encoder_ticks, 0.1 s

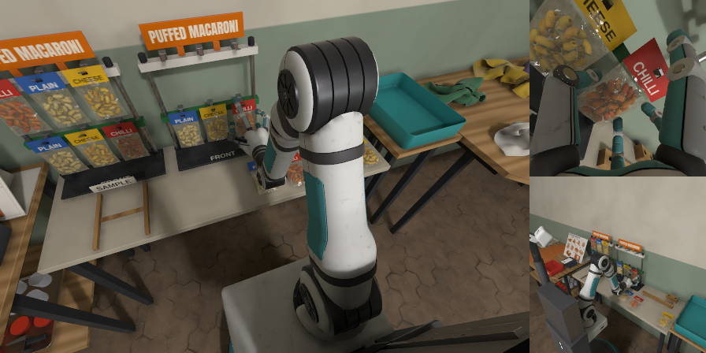R joints 0 24 138 1 -72 89, 651 2 140, 100 0 0, 0 -100 1, 82, tips 0 -49 147, 97 -32 141, 29 39 147, -28 39 146, -102 -33 139. Torso joints 461. Base. Camera 12 162 680, 57 -20 -79, -33 -94 0
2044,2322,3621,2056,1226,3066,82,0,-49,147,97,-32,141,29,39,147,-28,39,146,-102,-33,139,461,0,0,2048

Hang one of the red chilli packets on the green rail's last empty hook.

2044,2332,3609,2055,1229,3066,67,0,-46,147,97,-31,141,29,38,147,-28,37,146,-103,-34,138,461,0,0,2048
